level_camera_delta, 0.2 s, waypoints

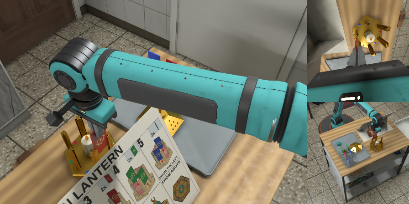R -151 611 421, 0 100 1, -85 0 53, 3. Base. Camera 1581, -2 77 64, 100 2 0

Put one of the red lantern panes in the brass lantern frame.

R500547499500500500497 B500500500
